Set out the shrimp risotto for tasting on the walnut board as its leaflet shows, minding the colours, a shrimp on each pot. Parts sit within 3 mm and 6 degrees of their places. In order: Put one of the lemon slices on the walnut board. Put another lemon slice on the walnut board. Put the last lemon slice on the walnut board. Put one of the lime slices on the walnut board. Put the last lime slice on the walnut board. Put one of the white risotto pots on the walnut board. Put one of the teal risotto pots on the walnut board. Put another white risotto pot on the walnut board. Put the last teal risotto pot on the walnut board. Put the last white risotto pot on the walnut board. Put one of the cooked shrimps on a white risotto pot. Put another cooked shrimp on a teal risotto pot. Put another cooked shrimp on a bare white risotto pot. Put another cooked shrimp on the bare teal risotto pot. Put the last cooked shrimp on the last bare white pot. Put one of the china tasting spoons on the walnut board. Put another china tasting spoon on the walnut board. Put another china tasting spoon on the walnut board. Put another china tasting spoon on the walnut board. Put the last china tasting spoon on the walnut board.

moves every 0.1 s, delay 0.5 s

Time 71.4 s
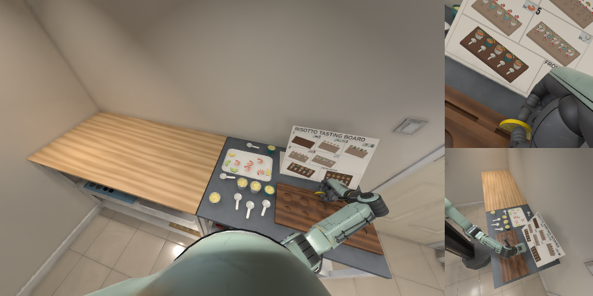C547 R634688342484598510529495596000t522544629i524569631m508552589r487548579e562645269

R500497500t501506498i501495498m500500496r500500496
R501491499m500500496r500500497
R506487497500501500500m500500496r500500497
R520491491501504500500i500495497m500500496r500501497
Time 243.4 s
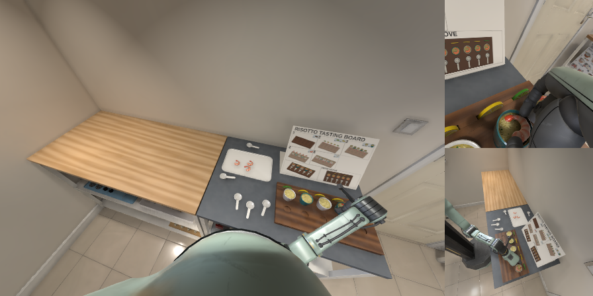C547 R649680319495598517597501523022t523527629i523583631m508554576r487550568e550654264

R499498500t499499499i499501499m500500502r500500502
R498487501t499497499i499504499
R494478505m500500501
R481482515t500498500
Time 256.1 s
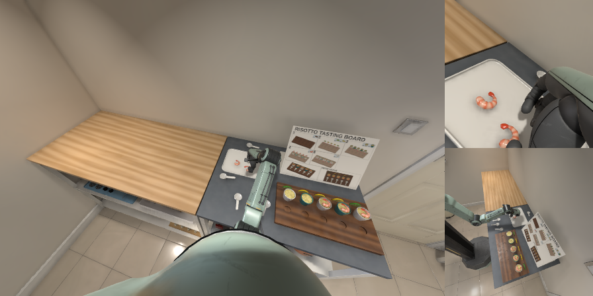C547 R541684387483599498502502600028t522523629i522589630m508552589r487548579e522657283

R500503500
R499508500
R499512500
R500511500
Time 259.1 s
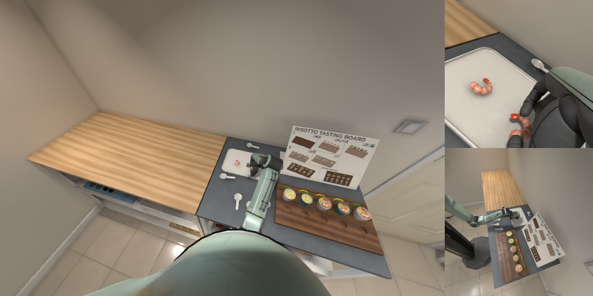C547 R548688381483598502511500599018t523530628i523582630m508552580r487549571e522659277

R538490469499515500500
R538490469499515500500
R538490469499516500500
R538489469499516499500
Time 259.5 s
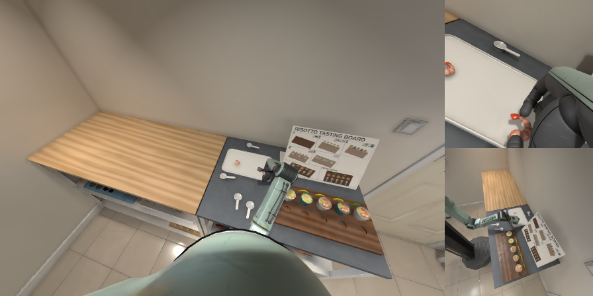C547 R564683368483598506534500594018t523530629i523582630m508553577r487550569e523661269

R539489468499515499500
R538489469499515500500
R538493469499515500500
R535498472499514500500
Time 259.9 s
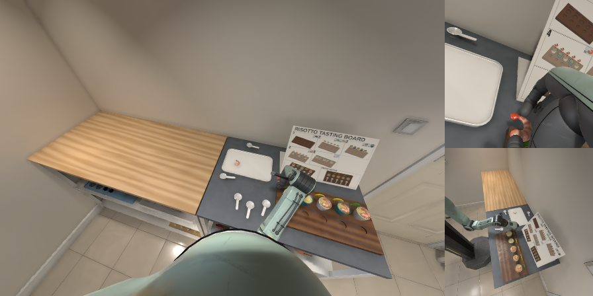C547 R581678354484598510556501583019t523530629i523582630m508554575r487552568e525662265

R522508482499510499500
R509516492
R502513498500501499500
hold
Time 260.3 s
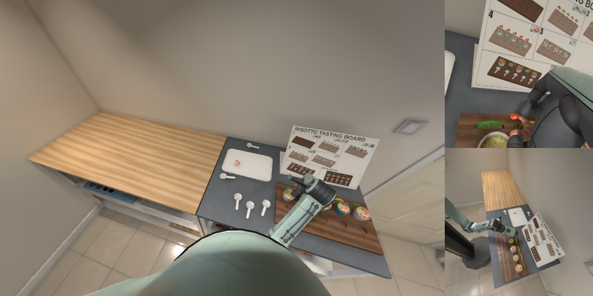C547 R596674342487598513572501570019t523530629i523582630m508554575r487552568e529662263

hold
hold
R500505500
R500509500500499500500
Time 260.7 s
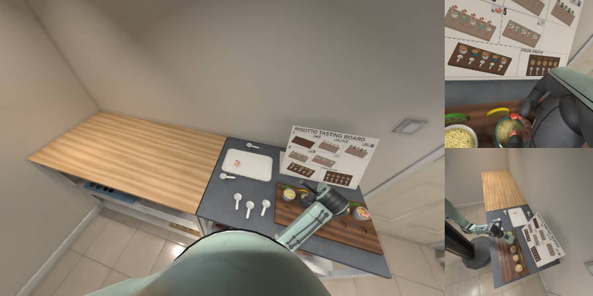C547 R609676332489598514583501556019t523530629i523582630m508554575r487552568e530662260

R500508500
R500505500
R500503500
hold
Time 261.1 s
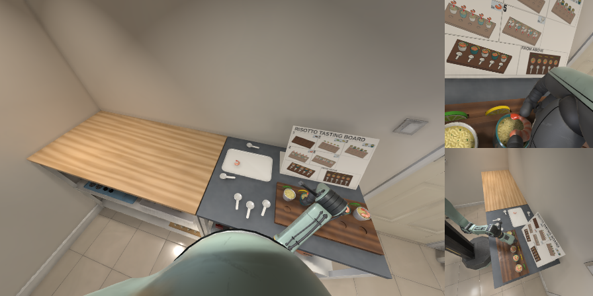C547 R609677332490598514583501556019t523530629i523582630m508554575r487552568e530662260

hold
Rt500504499i501495499
Rt500501500i500498500
Rt500499500i500501500
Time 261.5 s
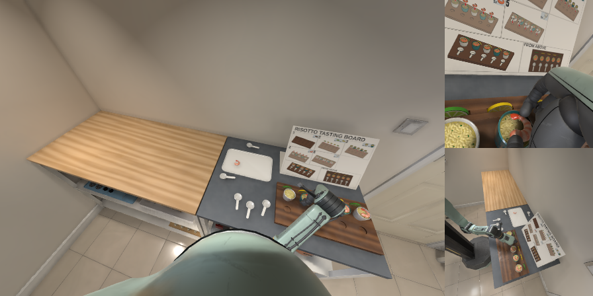C547 R609680331489598514582501557019t523530629i523582630m508554575r487552568e529662259

hold
Rt500499500
Rt500498500i500501500
Ri500502500
Rt500499500m500499502r500499502
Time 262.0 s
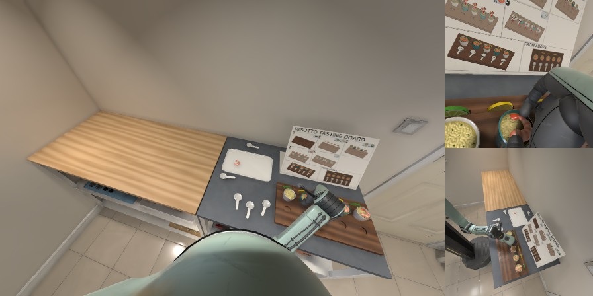C547 R609681332490598514582501557019t523530629i523582631m508554575r487552568e529663259

Rm500499503
Rr500499502
Rm500500507r500498505
R500498500t500499500i500502500r500498505
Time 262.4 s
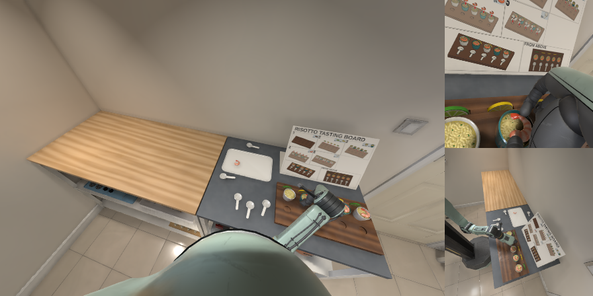C547 R609681332490598514582501557021t523529629i523583631m508554575r487552568e529663259

R498487501t499496500i499504500m500500506r500499506
R494477505m500500505r500499505
R481482516m500500504
R467493526499499500500m500500503r500499503
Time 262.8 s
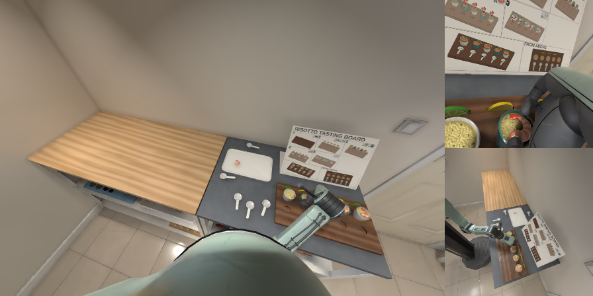C547 R609681332490598514582501557022t523527629i523585631m508553578r487551570e529663259

R460502531m500500502
R460505532r500500501
R461507531
R461508530
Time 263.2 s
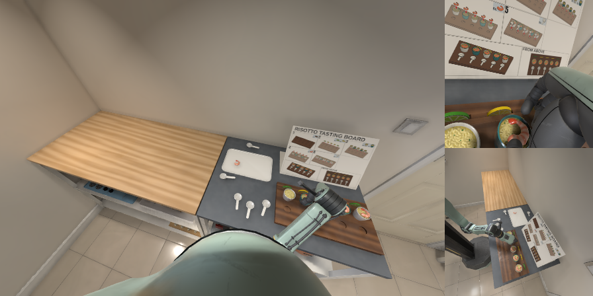C547 R608675332490598515582500557027t522524629i522588631m508552586r487549577e530662260

R461508531501499501500
R461507531
R461507531500499500500
R460507531
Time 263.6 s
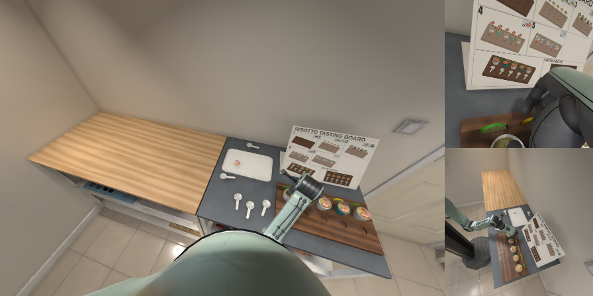C547 R592675345490599513582501557028t522523629i522589631m508552589r487548579e524663263

R461507531
R461507531501499500500
R461507531
R461507531500499501500
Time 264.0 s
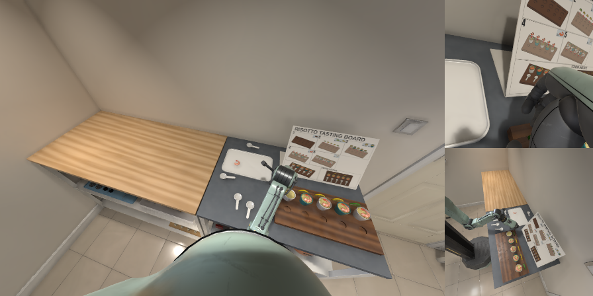C547 R574678359489598514582501558028t522523629i522589631m508552589r487548580e518663266

R461507531500499501500
R461507530
R461507530501499500500
R463506529
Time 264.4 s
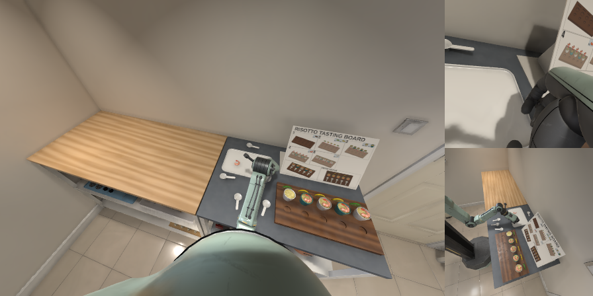C547 R557681373490599513581500558028t522523629i522589631m508552589r487548580e514662271

R470508523
R479509516
R490505508
R498501502
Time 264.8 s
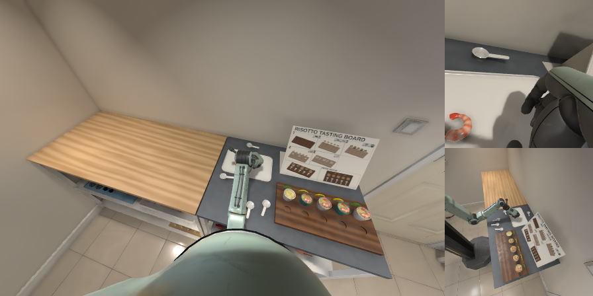C547 R539685387489599513581501559028t522523629i522589631m508552589r487548580e510660279

hold
hold
hold
R500501500500498500500
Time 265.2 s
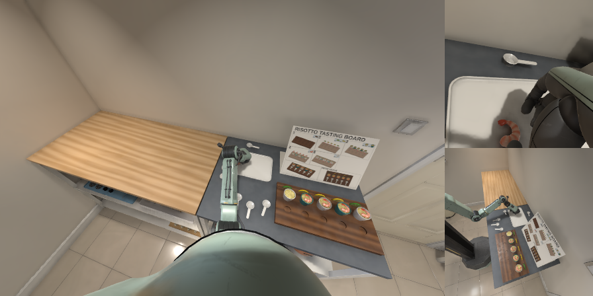C547 R526688397489599513580501559028t522523629i522589631m508552589r487548580e506657285

R500504500
R500508500500499500500
R500512500
R500511500
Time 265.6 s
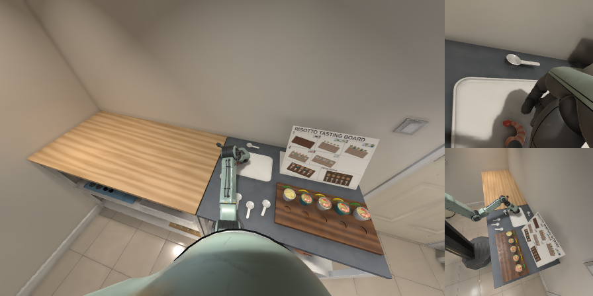C547 R525689398489598514580500560028t522523629i522589631m508552589r487548580e506657286

R500507500
R500503500
hold
hold
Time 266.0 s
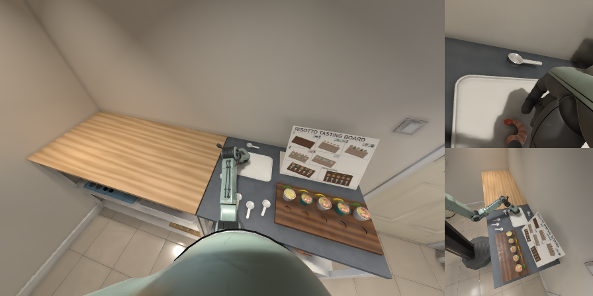C547 R525690398489598514579500561028t522523629i522589631m508552589r487548580e506658285

hold
Rt500501500i500498500
Rt501504500i501495500
Rt501505500i501495500
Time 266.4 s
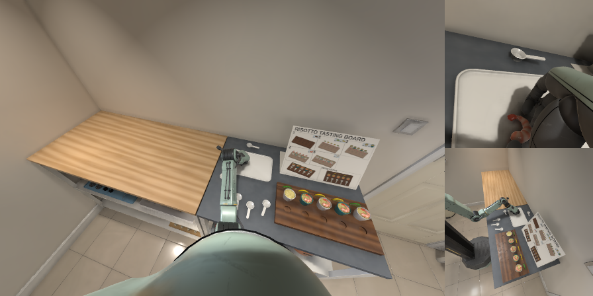C547 R525694398489598514579500561028t522523629i522589631m508552589r487548580e506658284

Rt501505500i501495500
Rt500504500i500495500
Ri500495500
Rt500499499i500498499
Rt500501498i500497498m500500498r500501498
R500500500m500500496r500500496
R501493498t501505499i501496499
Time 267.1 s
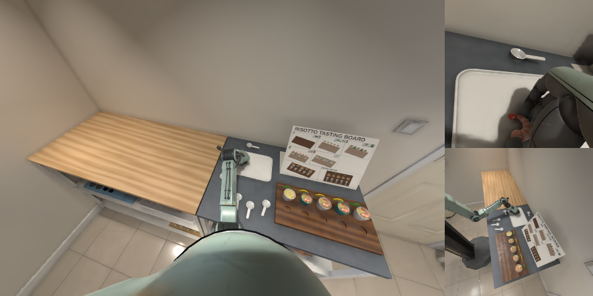C547 R525694398489598514579500561021t522528629i523584631m508552589r487548580e506658284

R505486495t500505499i501494498m500500496r500500497
R517485484500502500500m500500496r500500497
R529487472499503500500t500505499i501493498m500500496r500500497
R536490466499504500500m500500496r500500497
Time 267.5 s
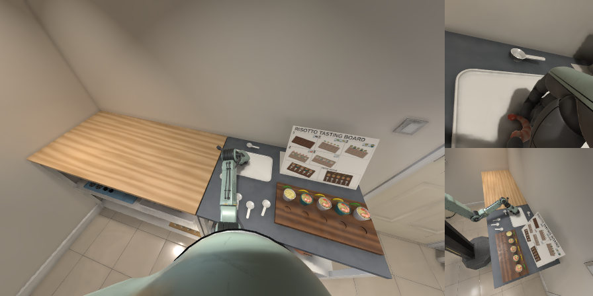C547 R525694398489598514579500561020t522528628i523582630m508553588r487549578e506658284

R539491464500505500500m500500496r500501497
R539492463500505500500
R539491463500504500500i501493497m500501497r500501497
R539491463499504500500
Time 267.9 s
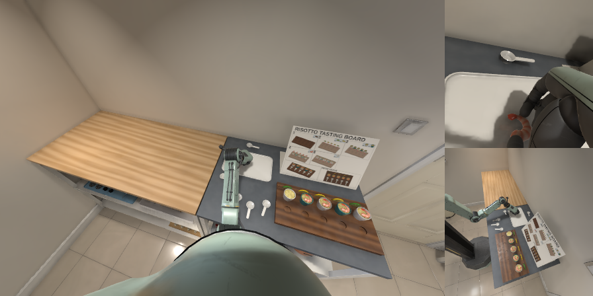C547 R530689393489598514580500560019t523529628i523582631m508553583r487549574e507659282

R539492463499505500500
R539492464499505500500t500505498m500501499r500502498
R539492464499505499500
R539491464500505499500
